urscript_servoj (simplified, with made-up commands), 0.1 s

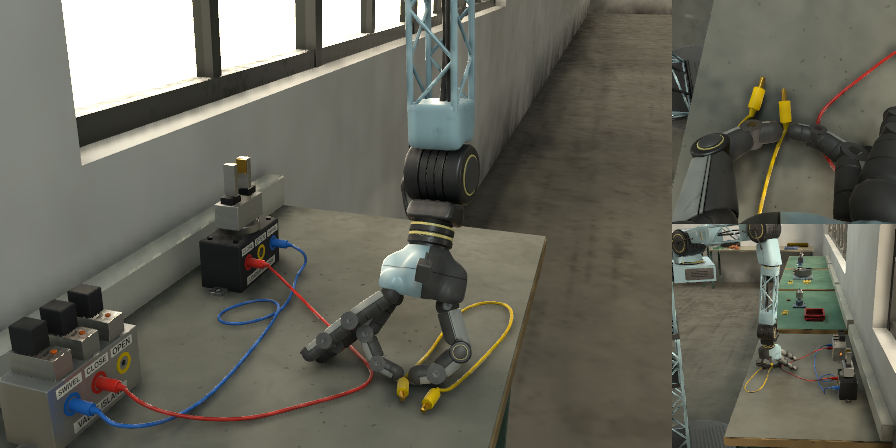R joints 52 76 -1 109 -112 -27 71, 415 -279 7, 18 44 -88, 97 -23 9, 5, tips 0 -14 158, 30 125 157, 0 14 161, -30 121 160. Torso joints 851. Camera 499 535 514, 1 -94 -34, -100 -1 0
servoj([0.9129, 1.3202, -0.0099, 1.8949, -1.9620, -0.4748, 1.2413])
rq_move(247)
set_thumb([0.000, -0.014, 0.158])
set_index([0.030, 0.125, 0.157])
set_middle([0.000, 0.014, 0.161])
set_ring([-0.030, 0.121, 0.160])
set_torso([0.851])

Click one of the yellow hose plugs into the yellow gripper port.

servoj([0.9058, 1.3228, -0.0155, 1.8905, -1.9662, -0.4801, 1.2547])
rq_move(255)
set_thumb([0.000, -0.014, 0.156])
set_index([0.030, 0.122, 0.159])
set_middle([0.000, 0.009, 0.158])
set_ring([-0.030, 0.123, 0.158])
